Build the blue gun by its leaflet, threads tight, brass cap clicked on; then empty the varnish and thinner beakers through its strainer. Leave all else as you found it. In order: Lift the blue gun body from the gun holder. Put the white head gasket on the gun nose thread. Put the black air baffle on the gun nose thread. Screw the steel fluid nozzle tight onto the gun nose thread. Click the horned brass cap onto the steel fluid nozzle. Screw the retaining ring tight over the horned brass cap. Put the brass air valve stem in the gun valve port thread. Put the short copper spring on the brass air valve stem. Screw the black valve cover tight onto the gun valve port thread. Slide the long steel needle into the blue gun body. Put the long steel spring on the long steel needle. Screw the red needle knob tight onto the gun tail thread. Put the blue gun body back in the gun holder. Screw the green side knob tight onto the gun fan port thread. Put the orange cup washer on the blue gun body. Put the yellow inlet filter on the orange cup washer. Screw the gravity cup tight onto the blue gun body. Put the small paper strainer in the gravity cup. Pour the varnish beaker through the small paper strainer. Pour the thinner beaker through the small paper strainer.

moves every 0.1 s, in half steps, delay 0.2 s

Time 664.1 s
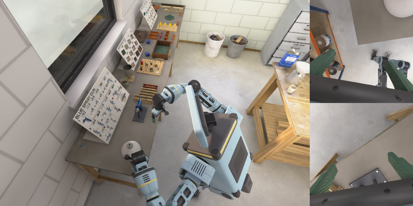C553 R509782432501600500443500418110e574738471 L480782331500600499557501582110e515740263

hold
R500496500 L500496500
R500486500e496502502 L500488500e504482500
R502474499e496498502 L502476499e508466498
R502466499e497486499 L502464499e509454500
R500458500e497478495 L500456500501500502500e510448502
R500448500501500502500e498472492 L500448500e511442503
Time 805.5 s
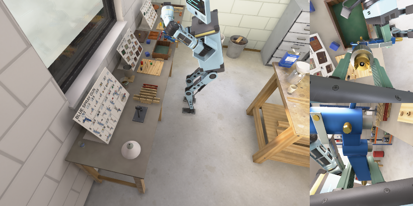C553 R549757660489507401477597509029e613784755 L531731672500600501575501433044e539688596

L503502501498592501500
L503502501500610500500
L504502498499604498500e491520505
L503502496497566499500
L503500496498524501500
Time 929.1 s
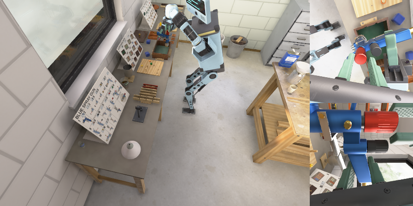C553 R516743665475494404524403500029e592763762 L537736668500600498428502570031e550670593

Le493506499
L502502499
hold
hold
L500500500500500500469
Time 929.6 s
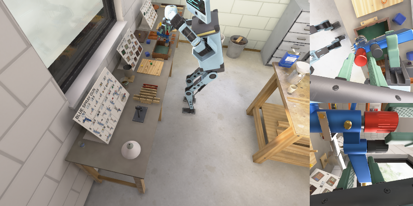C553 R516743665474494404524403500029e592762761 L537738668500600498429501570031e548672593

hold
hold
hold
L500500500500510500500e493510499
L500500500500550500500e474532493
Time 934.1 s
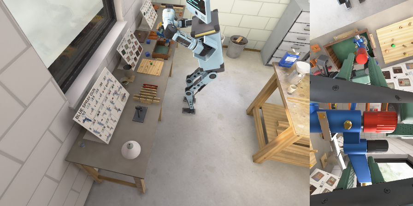C553 R516743665475494404524403500029e592763761 L537735668501600498442499419031e536692593

L500498500501392502500
L500500500501394502500e512474496
L501500502500394500500
L500498500498396501500
L500500500498396501500
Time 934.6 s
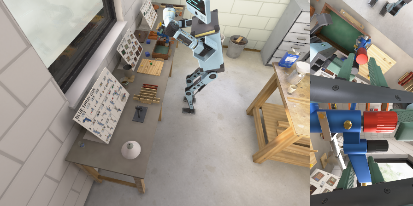C553 R516743665475494404524403500029e592763762 L537735668501600499538499408031e539686591

L500500500501394502500
L500498500501392502500e516472501
L502498499501390502500
L503498501501392502500e521470501
L500500500500394500500
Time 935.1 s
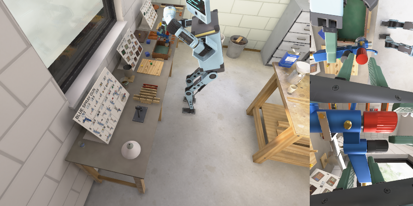C553 R516743665475494404524403500029e592763762 L537735668500600499599500483031e542680591

L498498501500392500500e523470506
L500498500501392502500
L503498501501392502500e526468507
L502500499500392500500
L500498500500394500500e531470511
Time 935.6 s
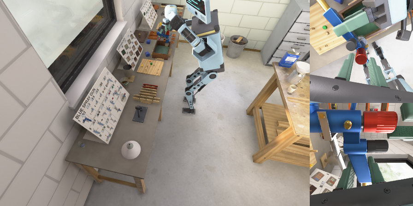C553 R516743665475494404524403500029e592763762 L537735668500600499566501575031e548672592

L500500500500396500500
L500500500501398502500e512490505
L500500500501398502500e500500500
L500500500500398500500e498502501
L502498499500398500500e496502500
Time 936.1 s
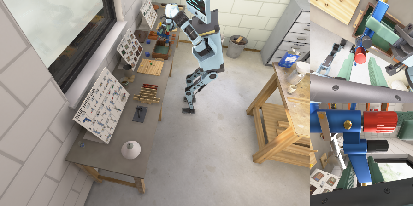C553 R516743665475494404524403500029e592763762 L536735668500600498474502597031e553667594

L502502499500424500500e493506499
L500506500500466500500
L500510500e487512498
L500508500e485514497
L499510498e485516497
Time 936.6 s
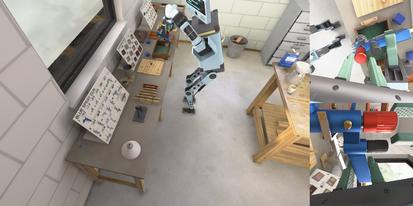C553 R516743665474494404524403500029e592762761 L537736668501600498428502570031e551669594

L500510500e487514498
L502506499e490510498
hold
hold
L500500500500500500469
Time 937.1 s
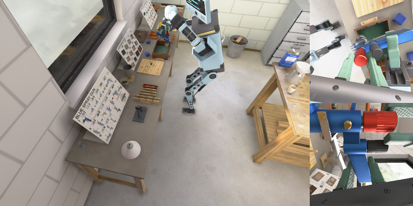C553 R516743665475494404524403500029e592763762 L537738668501600498428502570031e549672593

hold
hold
hold
hold
L500500500500518500500e486516498
L500500500500546500500e475530495
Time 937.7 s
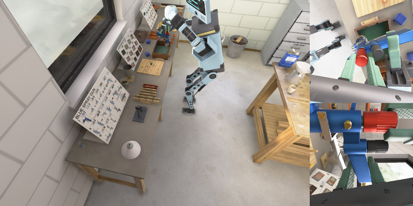C553 R515743665474494404524403500029e592763761 L537738668501600498429502571024e549672593

L498502501500562500500
L498502501500568500500
L500500500500552500500
L500500500500526500500
hold
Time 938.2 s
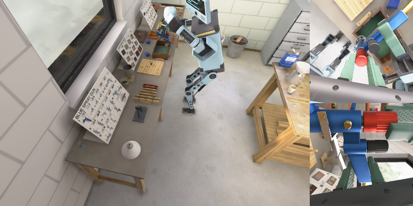C553 R516743665474494404524403500029e592763762 L537738668500600498468502595025e543678592

hold
L501502502500518500500
L501502502500532500500
L500500500500524500500
L500500500
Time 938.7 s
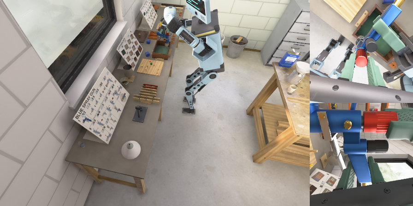C553 R516743665475493403524403500029e592763762 L537738668500600498485502599025e542680592

hold
hold
L501500502500500500510
L500500500500500500508
L500500500
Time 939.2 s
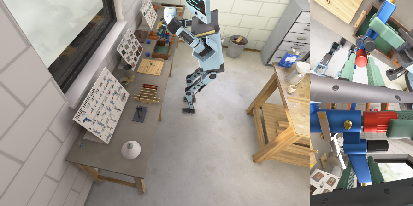C553 R516743665475493403524403500029e592763761 L537738668500600498487502599031e542680592

hold
L500488500
L499464498
L487450489502502499500e510480488
L467452472502504499500
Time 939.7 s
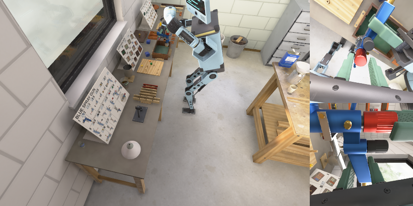C553 R516743665475494404524403500029e592763762 L536733668500600498487502599032e543679592

R500500500499500489500 L444464453500506500500
R499504503498502474500 L427482439500506500500
R499504507496502466500 L421498435501506502500
R500504509497502463500 L421516435501506502500e484518452
R500506509497502463500 L427538439500506500500
